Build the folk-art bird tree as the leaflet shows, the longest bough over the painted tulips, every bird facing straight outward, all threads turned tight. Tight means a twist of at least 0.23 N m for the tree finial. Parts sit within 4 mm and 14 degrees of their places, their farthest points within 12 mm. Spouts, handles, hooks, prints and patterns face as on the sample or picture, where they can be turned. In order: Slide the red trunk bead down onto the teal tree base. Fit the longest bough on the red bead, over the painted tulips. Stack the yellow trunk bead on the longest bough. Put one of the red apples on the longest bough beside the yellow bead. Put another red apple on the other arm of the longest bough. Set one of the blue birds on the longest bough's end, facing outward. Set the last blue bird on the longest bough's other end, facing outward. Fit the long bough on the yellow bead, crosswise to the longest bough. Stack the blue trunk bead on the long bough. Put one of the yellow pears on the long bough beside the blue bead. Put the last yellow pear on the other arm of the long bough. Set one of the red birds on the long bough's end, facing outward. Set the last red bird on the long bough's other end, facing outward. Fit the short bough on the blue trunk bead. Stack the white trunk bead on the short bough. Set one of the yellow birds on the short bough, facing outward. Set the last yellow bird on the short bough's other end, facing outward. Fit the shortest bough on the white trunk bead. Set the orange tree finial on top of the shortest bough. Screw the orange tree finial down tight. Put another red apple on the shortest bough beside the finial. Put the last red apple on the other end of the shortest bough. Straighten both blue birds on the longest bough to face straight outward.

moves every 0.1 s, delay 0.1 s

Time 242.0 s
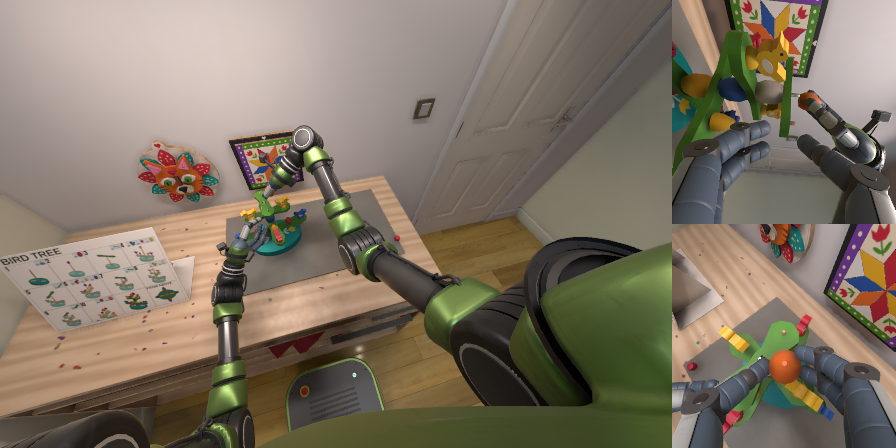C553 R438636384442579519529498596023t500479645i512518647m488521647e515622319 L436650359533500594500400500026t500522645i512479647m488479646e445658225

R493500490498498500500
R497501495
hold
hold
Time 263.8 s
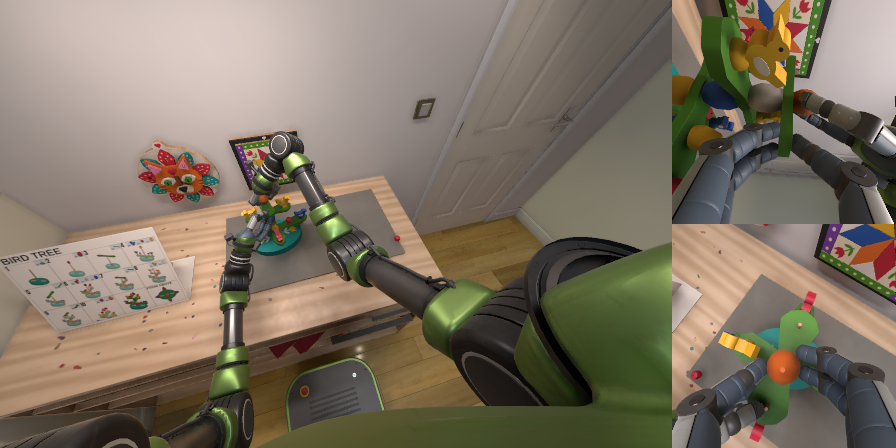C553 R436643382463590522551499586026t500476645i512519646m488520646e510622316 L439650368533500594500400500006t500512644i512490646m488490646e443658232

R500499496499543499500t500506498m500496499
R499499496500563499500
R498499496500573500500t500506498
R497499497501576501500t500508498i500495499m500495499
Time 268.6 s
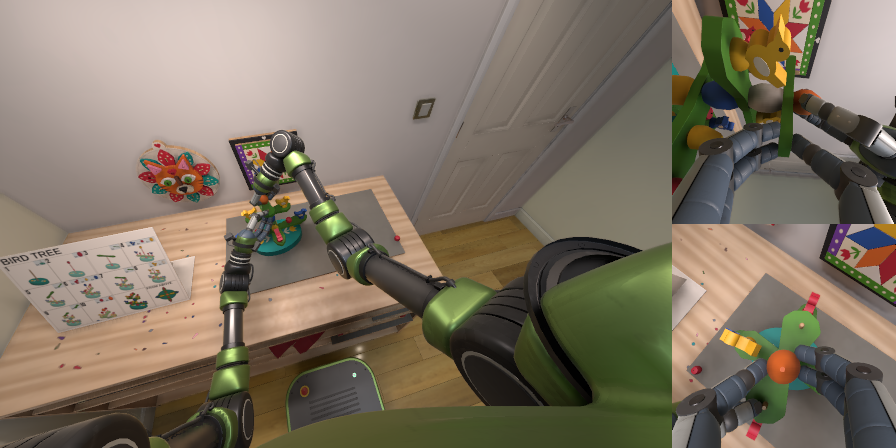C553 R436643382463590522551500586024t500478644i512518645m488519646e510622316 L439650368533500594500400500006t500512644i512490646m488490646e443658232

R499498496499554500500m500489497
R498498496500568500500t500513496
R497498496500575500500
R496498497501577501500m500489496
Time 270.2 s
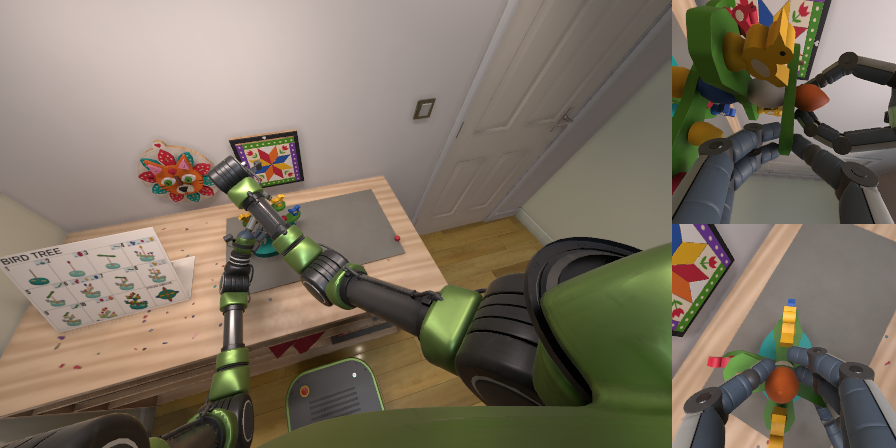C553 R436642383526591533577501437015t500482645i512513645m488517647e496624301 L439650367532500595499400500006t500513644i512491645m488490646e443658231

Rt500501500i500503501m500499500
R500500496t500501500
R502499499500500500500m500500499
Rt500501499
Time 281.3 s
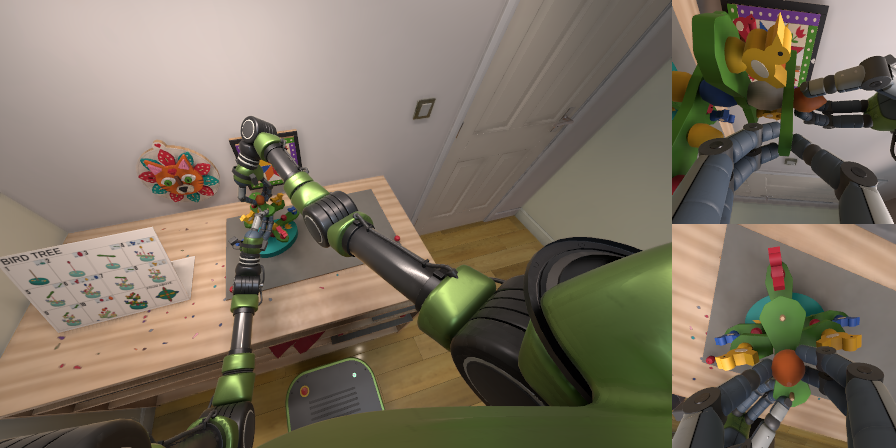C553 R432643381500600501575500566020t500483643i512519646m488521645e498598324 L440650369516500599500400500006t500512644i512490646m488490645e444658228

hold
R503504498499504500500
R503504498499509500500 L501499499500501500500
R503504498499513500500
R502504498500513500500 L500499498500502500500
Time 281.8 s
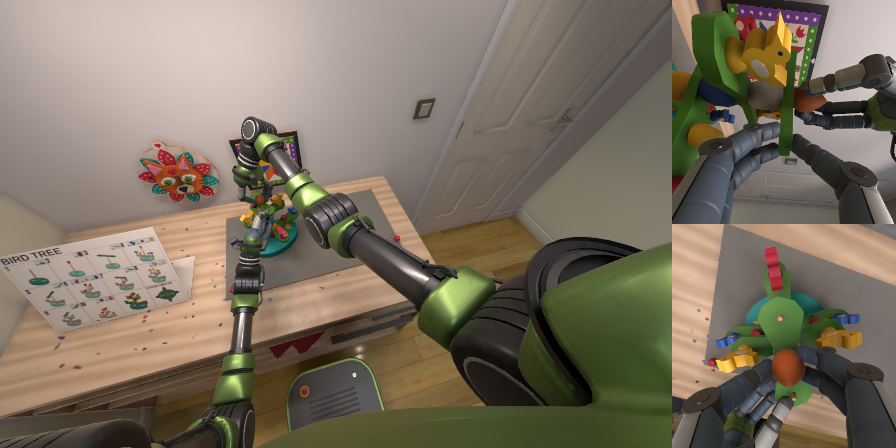C553 R432643381500600501580500560020t500483643i512519646m488521645e498600323 L440650369517500599500400500006t500512644i512490646m488490645e444658228

R502504498500510500500
hold
L501499499
hold
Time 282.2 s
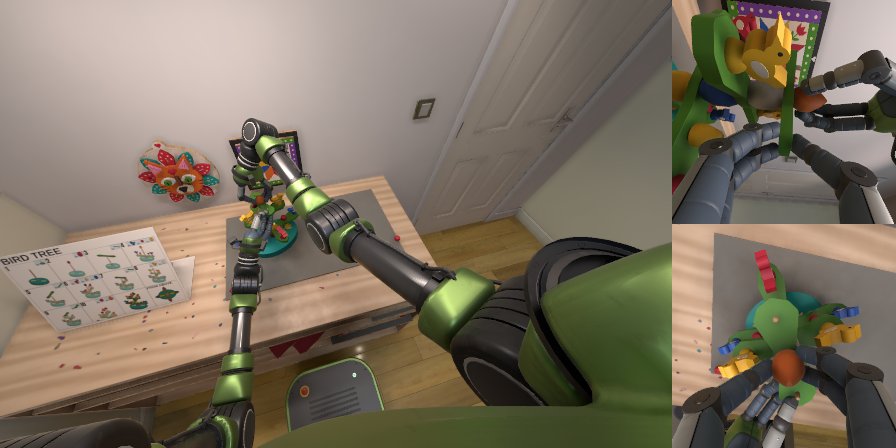C553 R432643381500600501584499553020t500483643i512519646m488521645e499603322 L440650368518500598500400500006t500512644i512490646m488490645e444658229

hold
L501499499501501500500
L500499498501503500500
L499499498501505500500
L498499498500506500500
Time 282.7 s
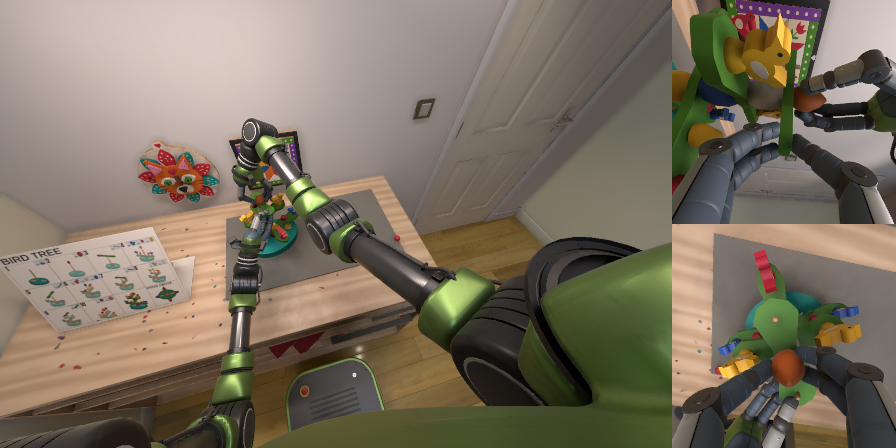C553 R432643381500600501585499553020t500483643i512519646m488521645e499603322 L439650368521500598500400500006t500512644i512490646m488490645e444658229

L498498498500507500500
L498498498500506500500
L498499498500505500500
hold
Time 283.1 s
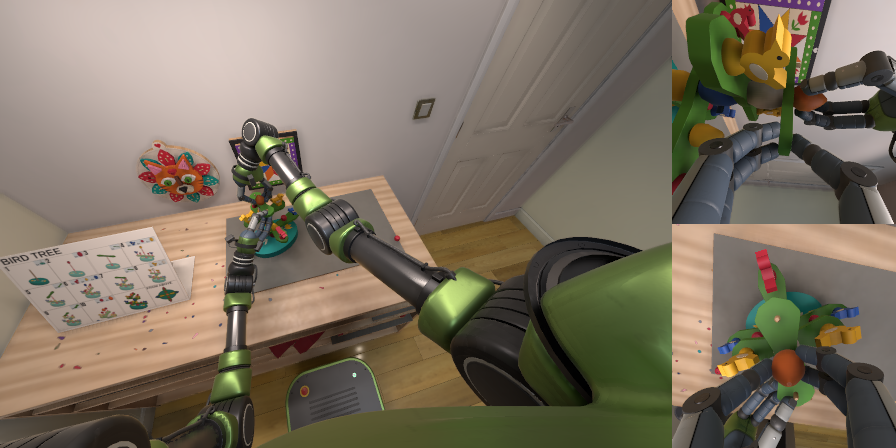C553 R432643381500600501585499553020t500483643i512519646m488521645e499603322 L439650368528500596500400500006t500512644i512490646m488490646e443658231

Rt500527486 L499499498500502500500i500524487
hold
hold
hold
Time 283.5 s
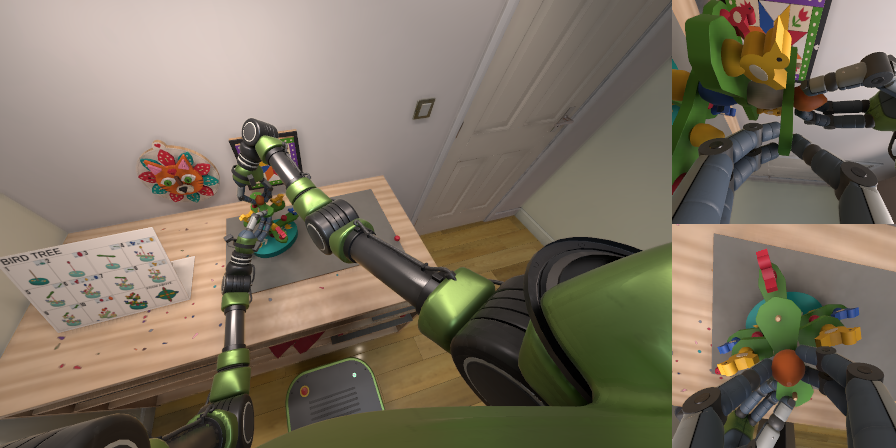C553 R432643381500600501585499553020t500483643i512519646m488521645e499603322 L438650368529500596500400500006t500512644i512490646m488490646e443658231

L501499498501499500500t500478489i500518491m500519490
L501499499501498500500t500492497i500507497m500507497
L502499499501497500500t500501500i500499500m500499500
L502499499500497500500t500502500i500498500m500498500
L502499498t500503500i500497500m500497500
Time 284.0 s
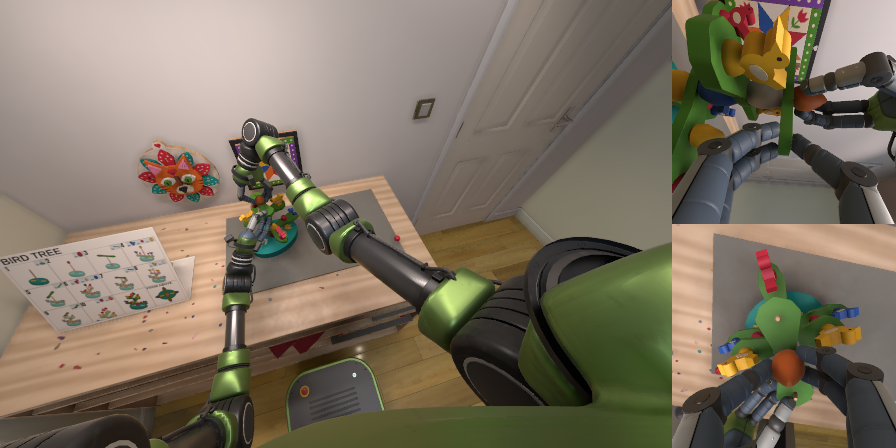C553 R432643381500600501585499553020t500483643i512519646m488521645e499603322 L439650368527499596499400499009t500514645i512488646m488488646e444658230

L501499497500498501500t500504500i500497500m500497500
L500499494i500497500m500497500
L498500490t500502500i500496500m500496500
L494505479t500501500
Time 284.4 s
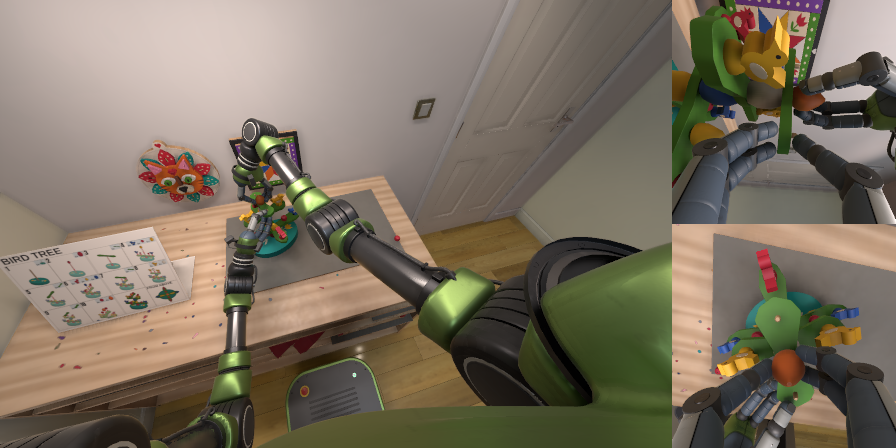C553 R432643381500600501585499553020t500483643i512519646m488521645e499603322 L438650367525500597500400500017t500518645i512484646m488484646e444658229

L489514469498499500500t500501500i500497500m500497500
L485534466490497502500t500502501
L481554469482494503500
L478569477476491505500m500499501
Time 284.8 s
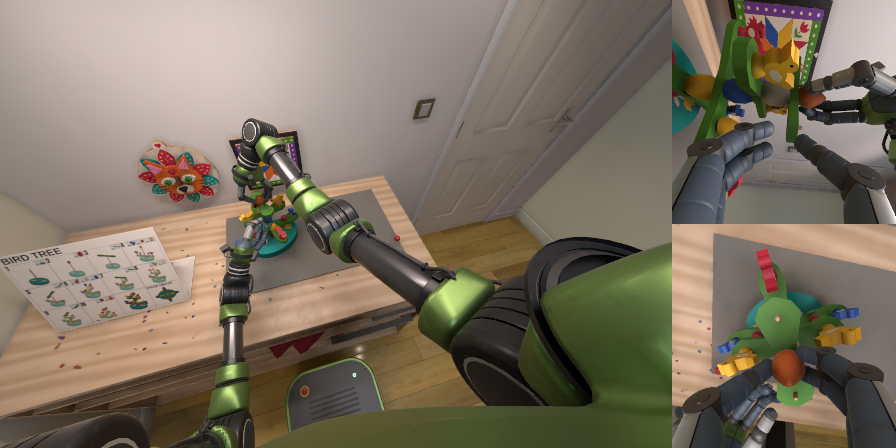C553 R432643381500600501585499553020t500483643i512519646m488521645e499603323 L435656358524505597501400505021t500519645i512482646m488482646e446658220

L477572485475490505500
Rt500526487i500474489 L477560494480492505500
L478543502487495503500
L483524506
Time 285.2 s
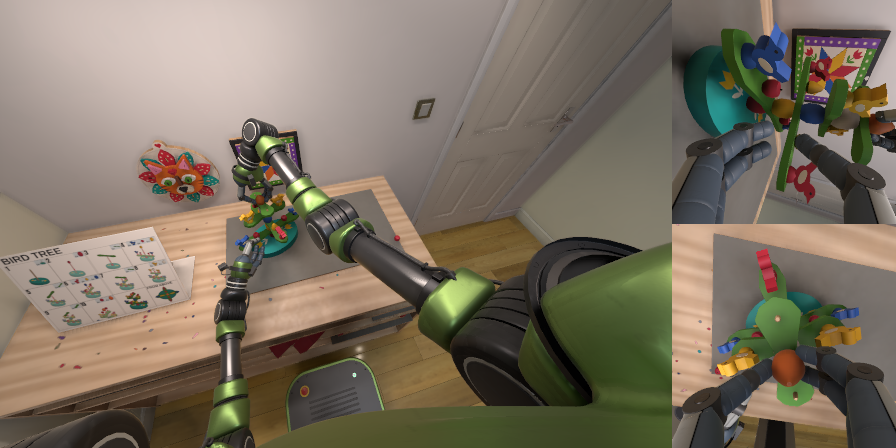C553 R432643382500600501585499553020t500483643i512519646m488521645e499603323 L427679354513530594504405530022t500520646i512481646m488481647e448657217

L489512506
L495504504
hold
hold
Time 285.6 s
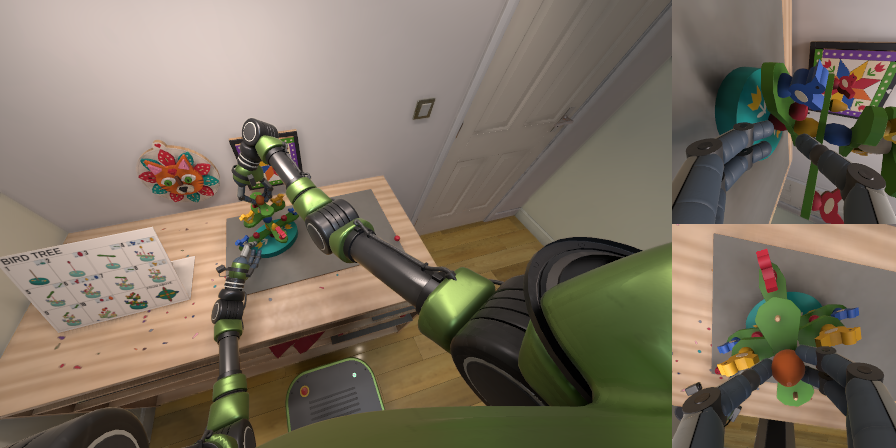C553 R432643381500600501585499553020t500483643i512519646m488521645e499603323 L423683355512534593504406533022t500520646i512481646m488481647e447658220

hold
L499499501
L498499503
L496499505
L496499505
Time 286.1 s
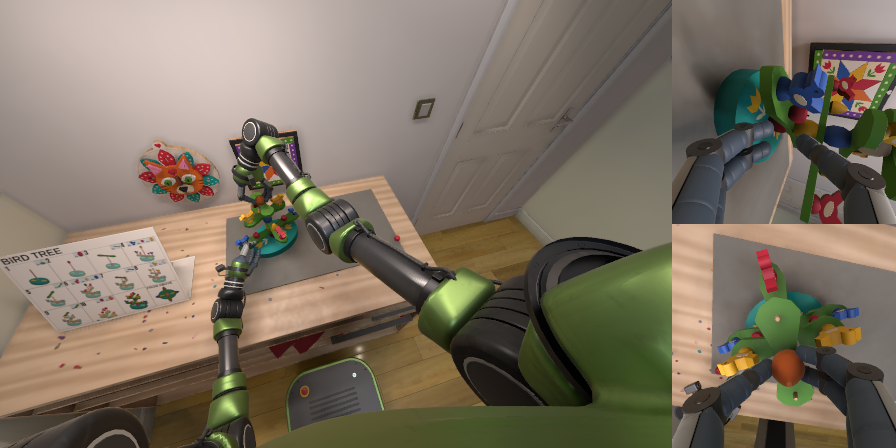C553 R432643381500600501585499553020t500483643i512519646m488521645e499603323 L422683356512534593504406533022t500520646i512481646m488481647e446658221

L496499504
L497499503
L499499502
L499499502
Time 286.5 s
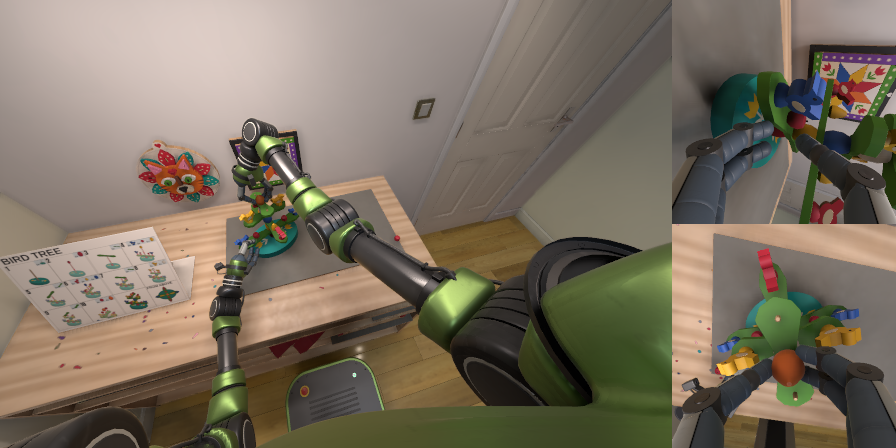C553 R432643381500600501585499553020t500483643i512519646m488521645e499603323 L421683357512534593504406533022t500520646i512481646m488481647e446658223

Li500500501
hold
hold
hold
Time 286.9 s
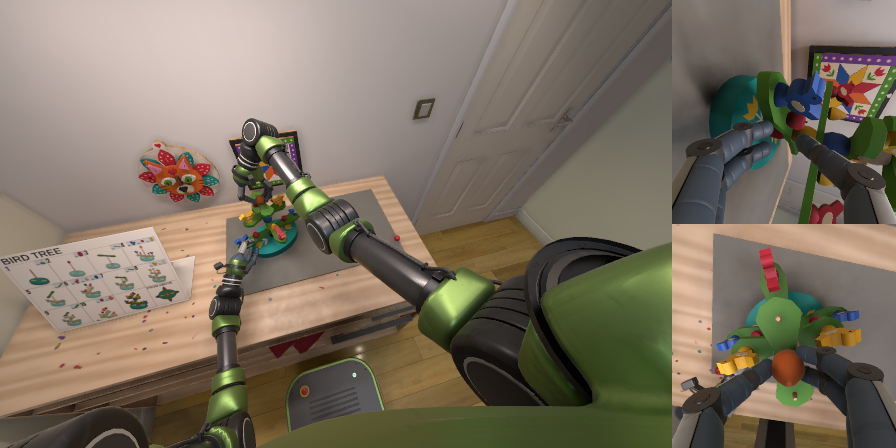C553 R432643382500600501585499553020t500483643i512519646m488521645e499603323 L420683358512534593504406533023t500520646i512481647m488481647e446658223

L503499498
L506498495
L513492490
L518482487503501500500
L522461489510506498500
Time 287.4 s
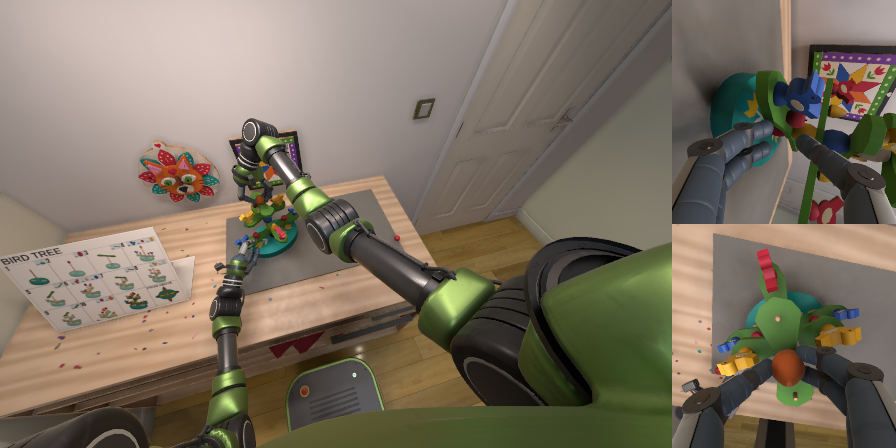C553 R432643381500600501585499553020t500483643i512519646m488521645e499603323 L423681356512533593504406533023t500520646i512481647m488481647e447658220

L524442494518511496500t500502500i500498500m500498500
L524429502524514494500
L523429508525514494500
L520443512520510496500
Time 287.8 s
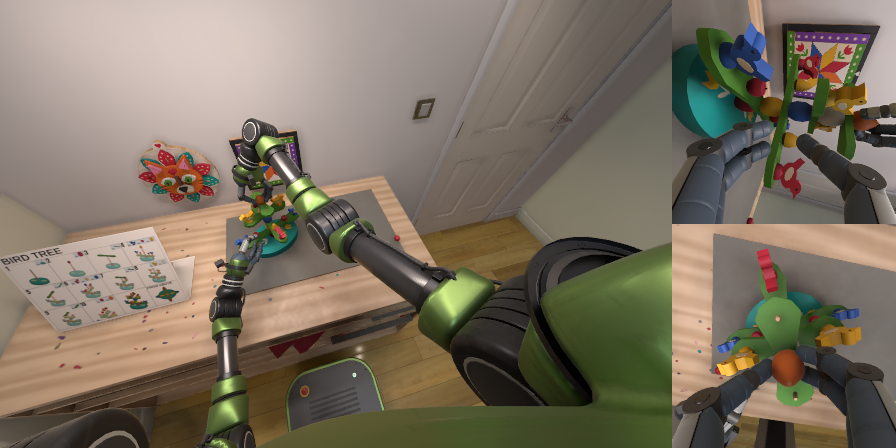C553 R432643382500600501585499553020t500483643i512519646m488521645e499603323 L431661355525511596502401511026t500522646i512479647m488479647e447658220

L516460514513506497500
L511478512
L507489510
hold
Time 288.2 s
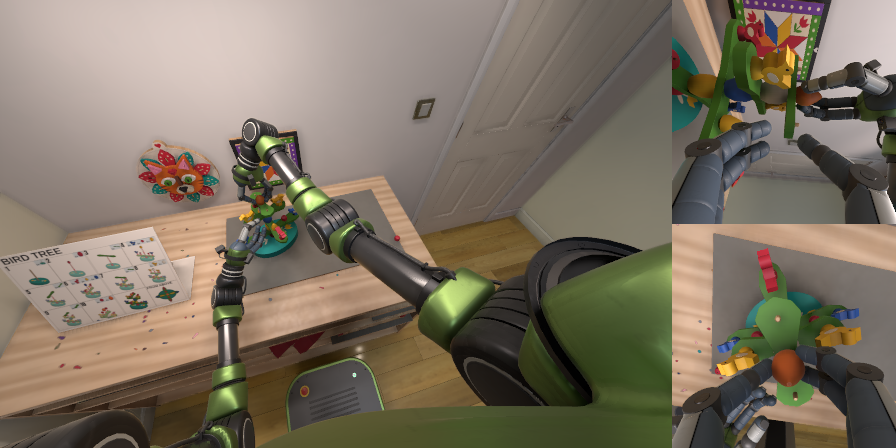C553 R432643381500600501585499553020t500483643i512519646m488521645e499603323 L435651359530500595500400500026t500522646i512479647m488479647e445658225

hold
L502499500
hold
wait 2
L503500503
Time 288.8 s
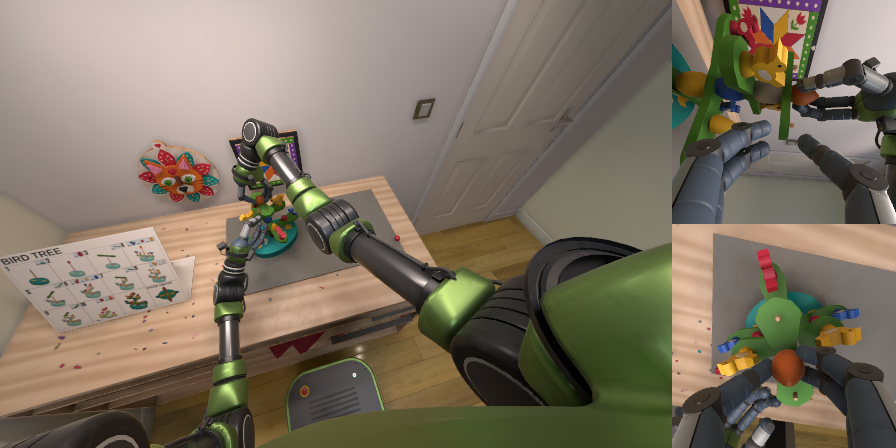C553 R432643381500600501585499553020t500483643i512519646m488521645e499603323 L436650360531500595500400500026t500522646i512479647m488479647e445658225

L505500508
L507499515
L508499519
Rt500525488i500474488m500477491 L507499519
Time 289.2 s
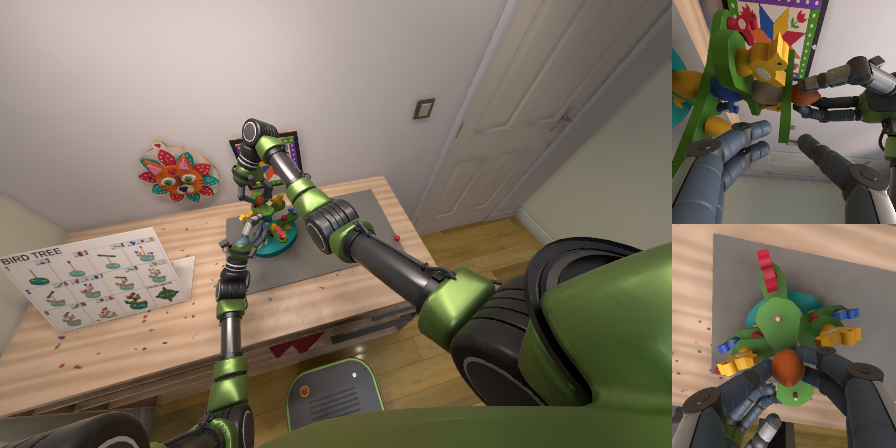C553 R432643381500600501585499553020t500483643i512519646m488521645e499603323 L437650365531500595500400500026t500522646i512479647m488479647e444658228

L506499515t500495500i500506500m500505500
L504500509m500506500
Lt500494500i500506500m500506500
Lt500494500i500507500m500506500
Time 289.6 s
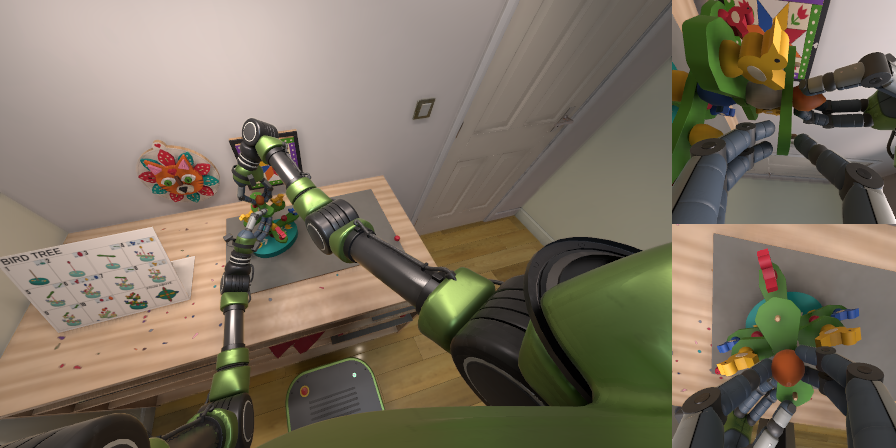C553 R432643381500600501585499553020t500483643i512519645m488521645e499603322 L438650368531500595500400500017t500517646i512484647m488484647e443658232

Lt500494500i500507500m500506500
Lt500494500i500507500m500506500
Lt500499500i500502499m500506500
Lt500492496i500508496m500506497
Lt500480489i500517491m500515492
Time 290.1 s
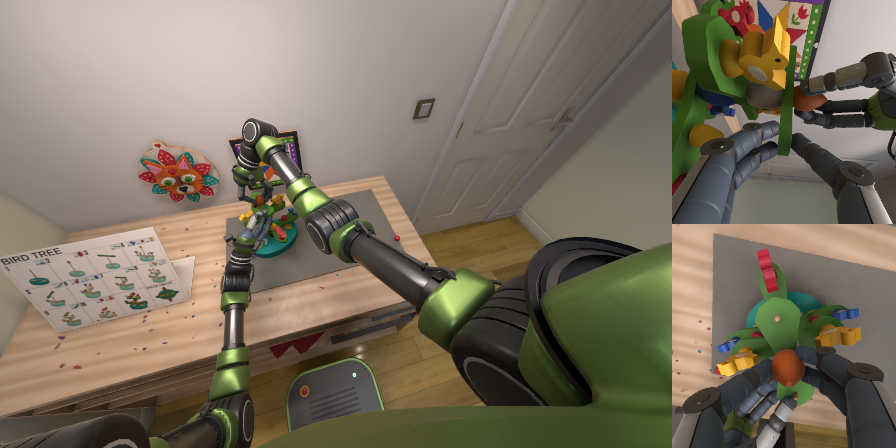C553 R432643381500600501585499553020t500483643i512519645m488521645e499603323 L438650368531500595500400500009t500514646i512488648m488488648e443658232

Lt500469481i500525487m500523487
R502503498t500520492i500480492m500483494 Lt500467479i500527486m500525486
R502501498t500507498i500493498m500494499 Lm500525487
R502498498t500499500i500501500m500501500 Lt500468480
R502497498t500498500i500502500m500502500 L501500499499499501500
R502496498499499500500m500502500
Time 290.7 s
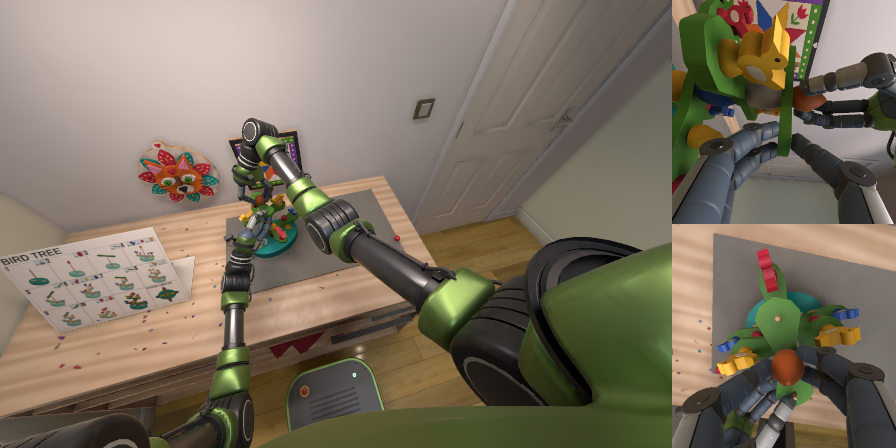C553 R432643381500600501585500553025t500480644i512521646m488523646e499603322 L439650368530499595500400499008t500513645i512489647m488489647e443658232

R503496498500494500500 L501501499
R504497499500487500500
R504498499500480500500m500499500 L501502500499499500500
R503498499500476500500t500501499m500498500
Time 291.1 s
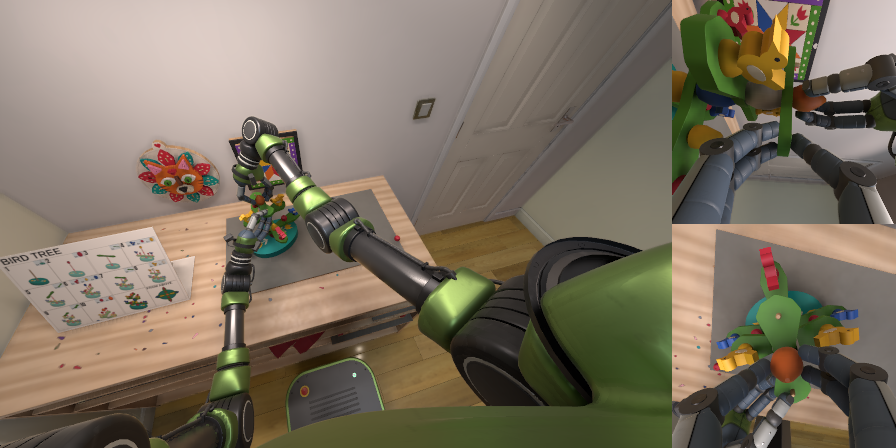C553 R433642381500600501578500562027t500479644i512522646m488524646e498600324 L439650368530499596500400499008t500513645i512489647m488489647e443658231

R503499498500479500500
R503499499500485500500t500503499 L501502499
R502499499t500503499m500499500
hold
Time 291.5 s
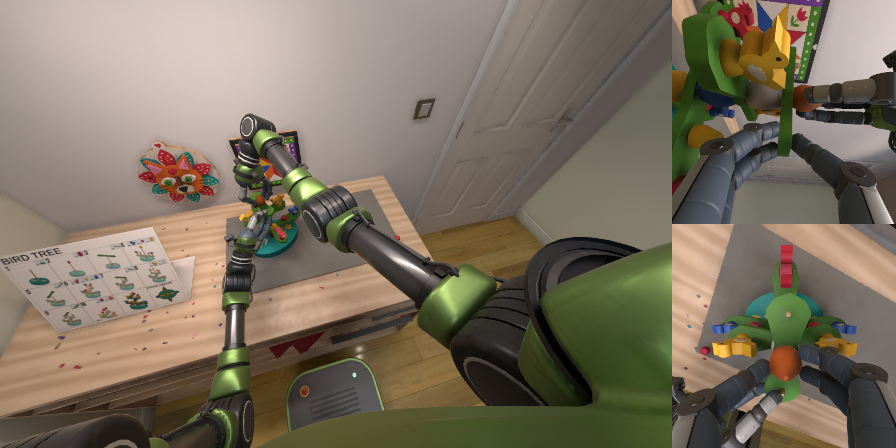C553 R433642381500600500565500576026t500479644i512522646m488522646e497594326 L439650368529499596500400499008t500514645i512489647m488489647e443658232

Rt500503499
hold
Rt500504499
hold
Rt500497501i500502501m500497501
R502499500499501501500t500496502
Rm500497501
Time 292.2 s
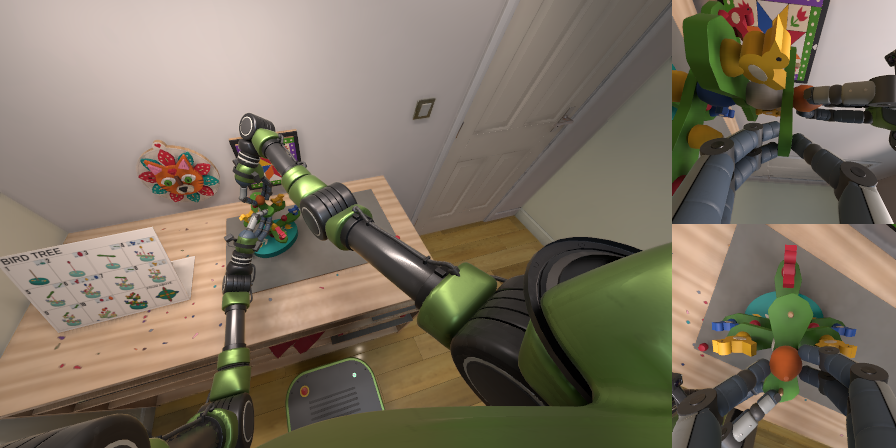C553 R433642381500600500564499577027t500478644i512523646m488521646e497593326 L439650368529499596500400499008t500514645i512490647m488489646e443658232

R501500500m500496500
R501500499500501500500m500495500
Rt500501500i500499500m500499500
R501501498500502500500t500511497i500492498m500493498
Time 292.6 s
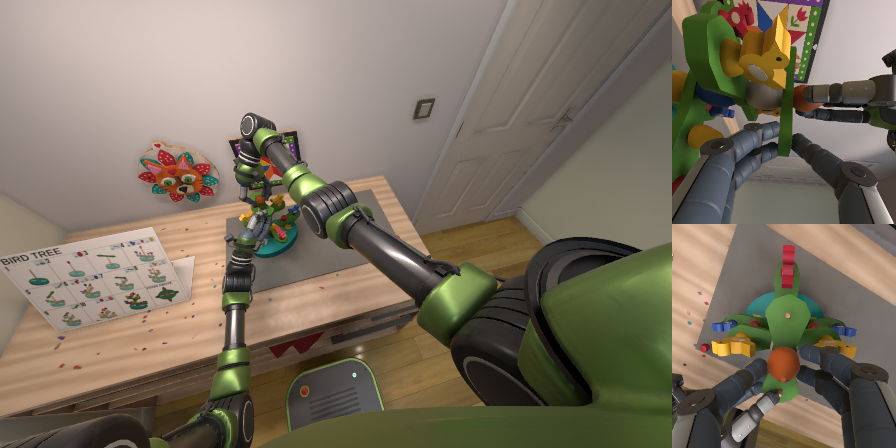C553 R433642382500600500565500576028t500475646i512524647m488518647e497593326 L439650368529499596500400499008t500514645i512490647m488489646e443658231

R501504498500502500500t500517494i500487496m500488495
R501505498500504500500
R501506499500506500500t500516494i500489497m500485495
R501506499500512500500t500519493i500487496m500482494
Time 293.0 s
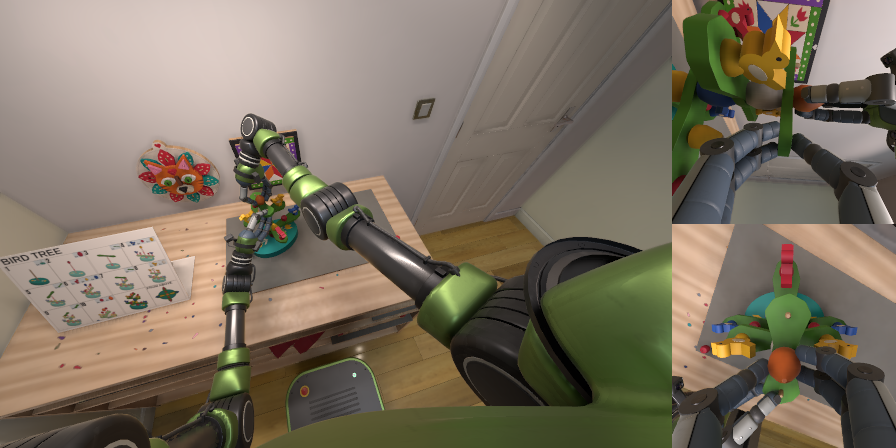C553 R433643381500600500567500574022t500479645i512519645m488517646e497594326 L438650368529499596500400499008t500514645i512490647m488489646e443658232

R501506499500520500500t500522491i500484495m500480492
R501506499500528500500t500525489i500482494m500478491
R501506499500532500500t500527487i500480492m500475489
R501505500500534500500t500530485i500477491m500473488
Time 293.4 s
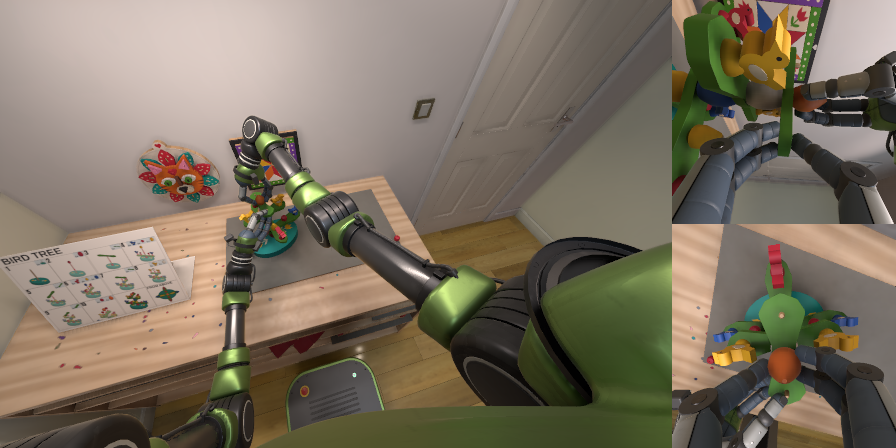C553 R433643382500600500582500558021t500480644i512519645m488517646e499603323 L438650369529499596500400499008t500514646i512490647m488489646e443658232

R501505500500535500500
R501505500500535500500
R501505500500535500500
R501505500500529501500
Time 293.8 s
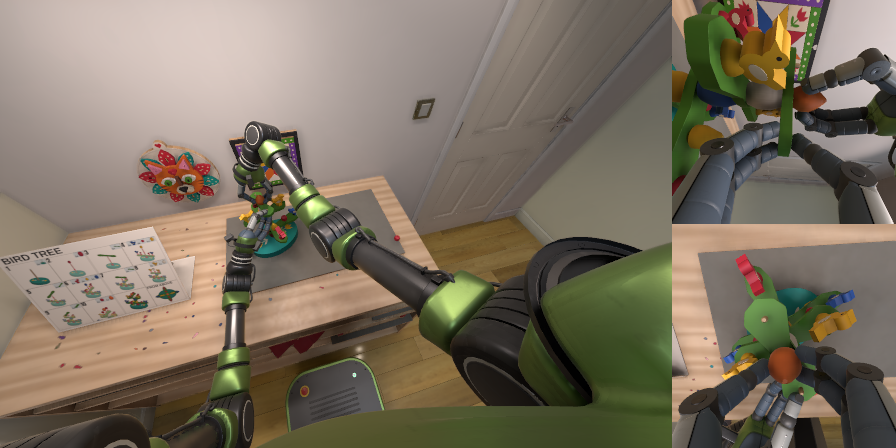C553 R433643382500600500597500523021t500480644i512519645m488517646e501611319 L438650369529499596500400499008t500514646i512490647m488489646e443658232

R502505500500519501500
Li500525487
hold
hold
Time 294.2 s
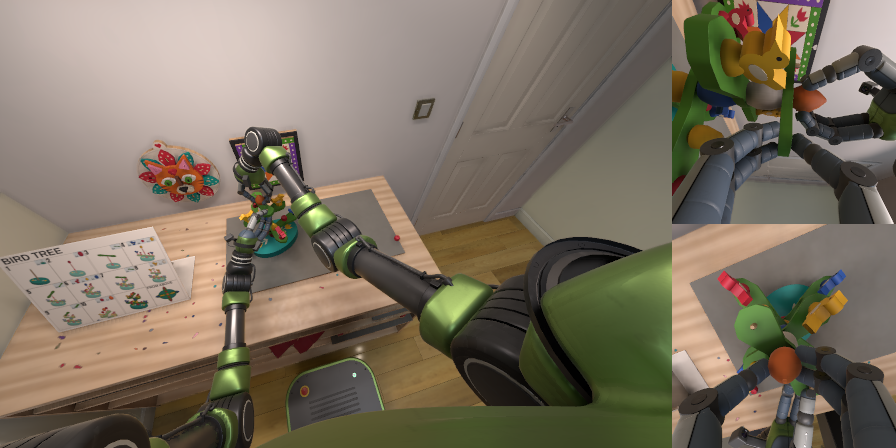C553 R433643382499600500600501502021t500480644i512519645m488517646e502614318 L438650369529499596500400499008t500514645i512490647m488489646e443658232

hold
R502505500500512500500
R502505500500523500500
R502505500500533500500
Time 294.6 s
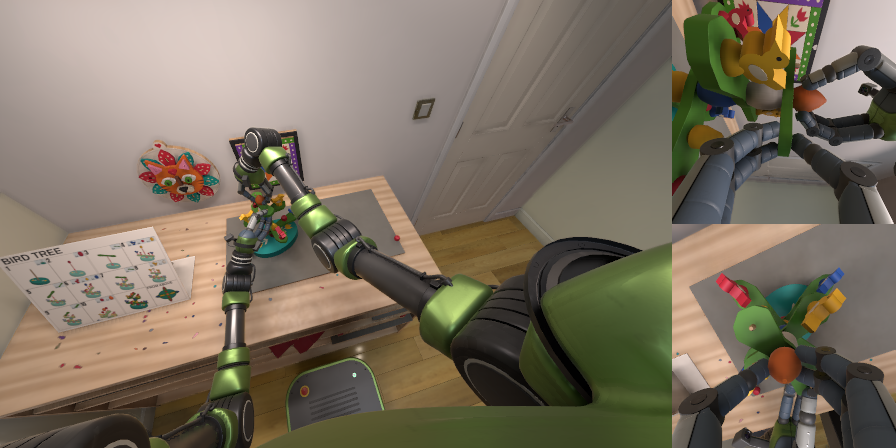C553 R433643382500600500599500488021t500480644i512519645m488517646e502615316 L438650369529499596500400499008t500514645i512490647m488489646e443658232

R502505500500536500500
R502505501500537500500
R502505501500535500500
R502505500500526500500
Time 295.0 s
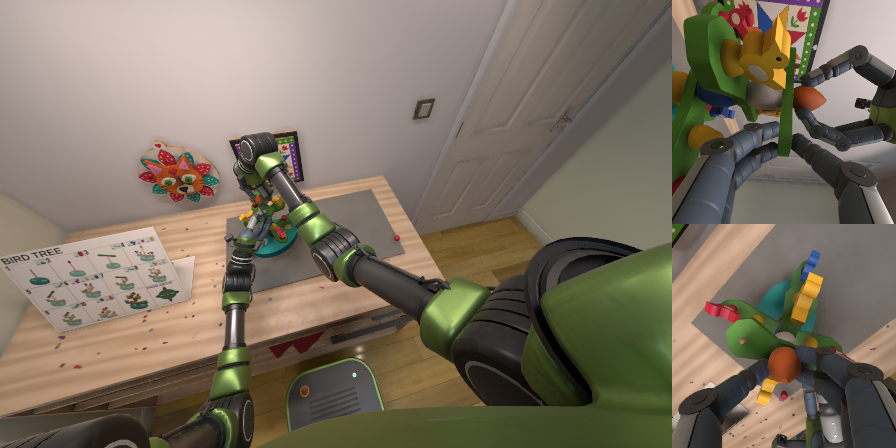C553 R433643382500600500587500451021t500480644i512519645m488517646e501619313 L438650369529499596500400499008t500514645i512490647m488489646e443658232

hold
hold
hold
hold
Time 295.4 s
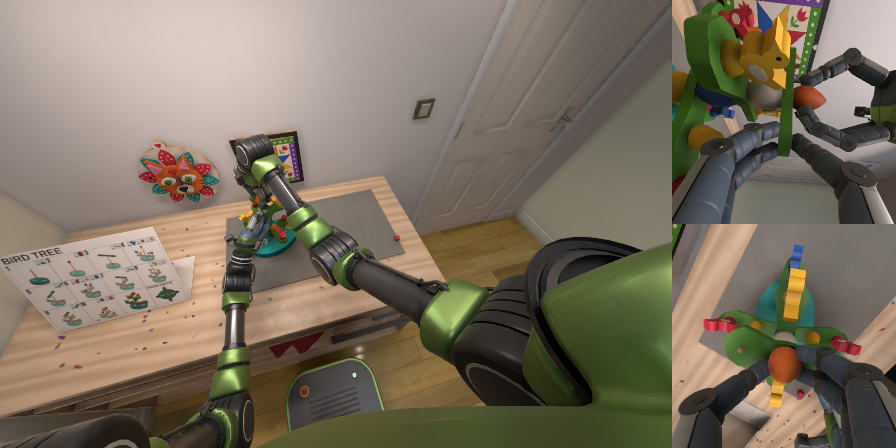C553 R432643382500600500583500444021t500480644i512519645m488517646e501619312 L438650369529499596500400499008t500514645i512490647m488489646e443658232

R503502500t500522490i500482493m500480492 L502501500499499501500
R503499500t500508497i500494498m500493498 L503502500499498501500
R503498500t500499500i500501500m500501500 L503502500499497501500
R502497500500498500500t500498500i500502500m500502500
R502497500500488500500i500502500m500502500
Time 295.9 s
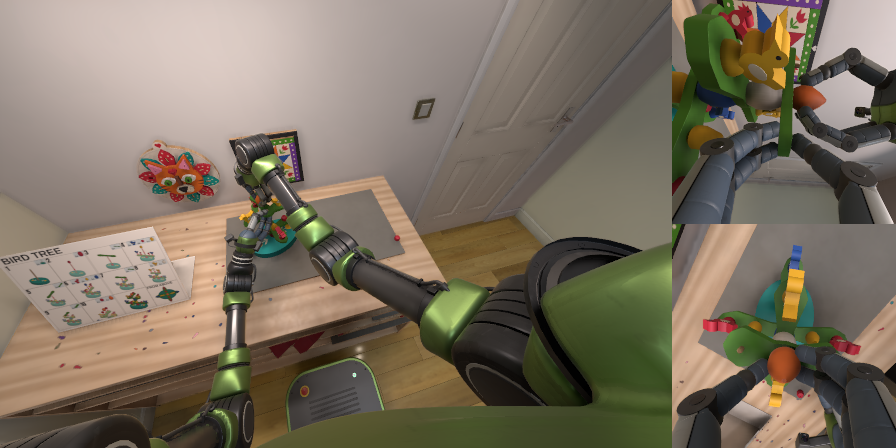C553 R433643382500600500583500444024t500478644i512520646m488518646e501619312 L439650369527499596500400499008t500514645i512490647m488490646e444658231

R502497500500474500500 L502501500498499500500
R502498500500456500500i500501500
R502499499500442500500
R502499499499432501500
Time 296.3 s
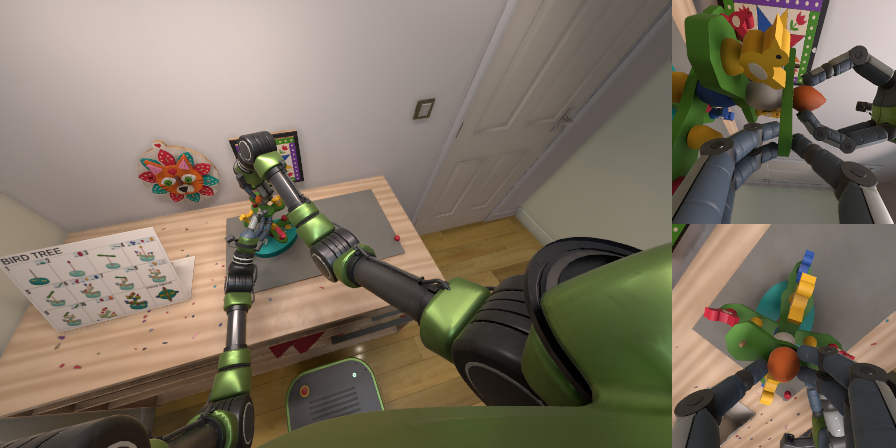C553 R433642382501600500598499481027t500476644i512522646m488519646e501616315 L439650368526499597500400499008t500514645i512489647m488490646e444658231

R502499500499429501500
R501499500499430502500
R501498499499436502500
R501498498499452502500
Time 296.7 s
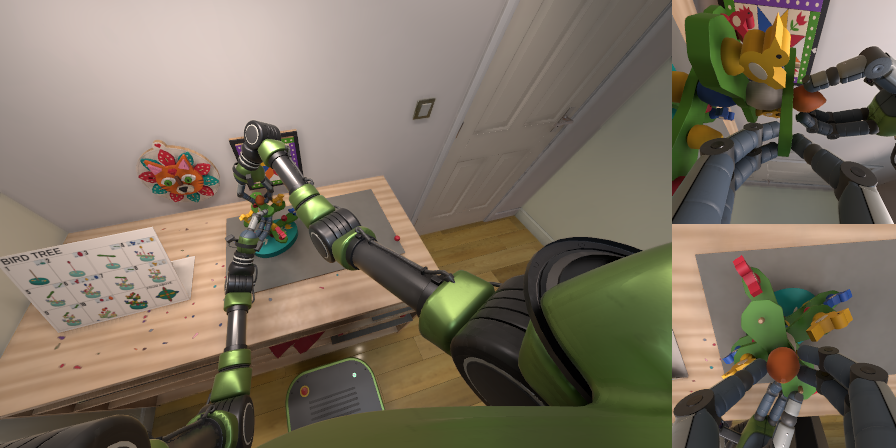C553 R433643382500600500583500556028t500476644i512522646m488520646e499602323 L439650368526499597500400499008t500514645i512490647m488490646e444658231

R501498498500469501500t500502499
R501499498500485501500
R501499499500494500500t500501500
hold
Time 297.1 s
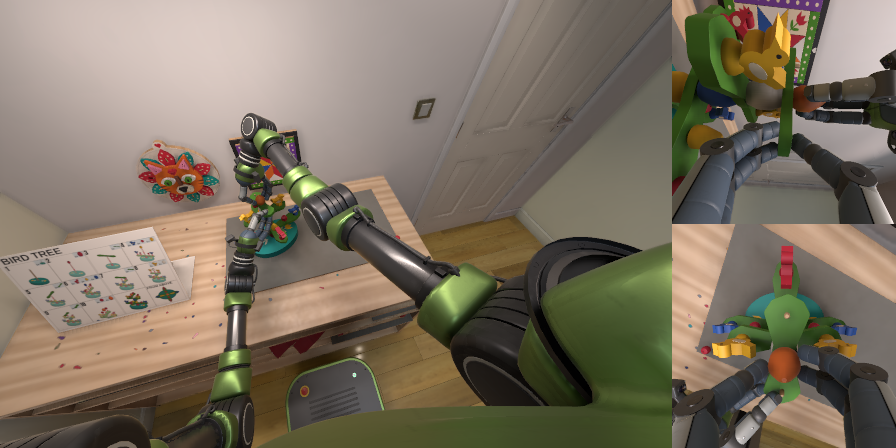C553 R433642381499600500565501576027t500477644i512522646m488520646e497593326 L439650368526499597500400499008t500514645i512490647m488490646e444658231

R502499499
hold
hold
hold
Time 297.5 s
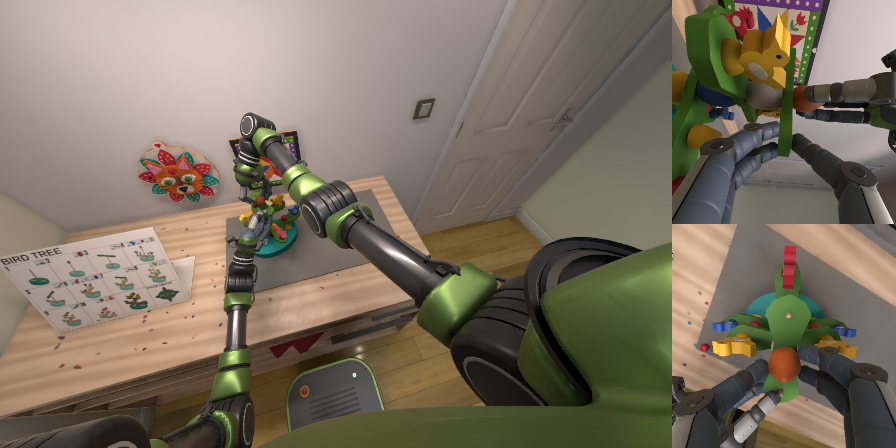C553 R433642381500600500565501576027t500477644i512522646m488520646e497592326 L439650368526499597500400499008t500514645i512490647m488490646e444658231

Rt500502501i500497501m500496500
R502500498501500500500 Lt500467479m500523488
Rt500497501m500501500
Ri500495500
R501500499500501500500t500511496i500492497m500491497
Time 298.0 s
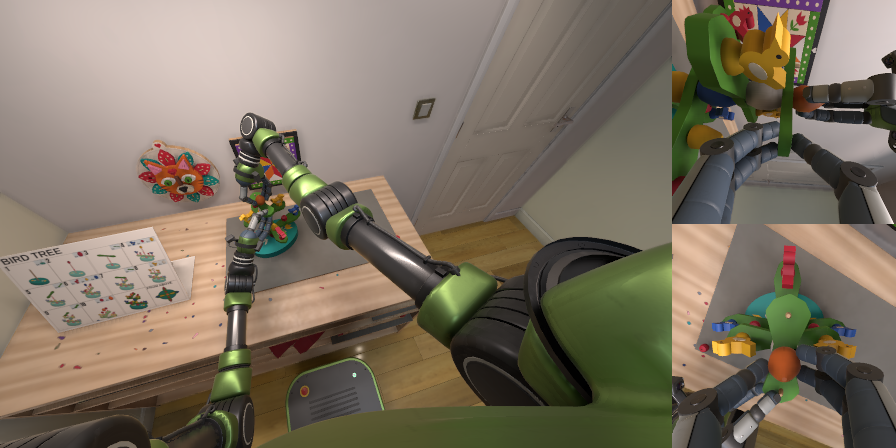C553 R433642381500600500565500576026t500476645i512520647m488519646e497593326 L439650368526499597500400499008t500514645i512489647m488489646e444658231

R501501499t500524491i500483494m500482494
R501502499500502500500t500532484i500476489m500474489
R501504499500503500500t500525489i500480492m500480492
R502505499500505500500t500523489i500481492
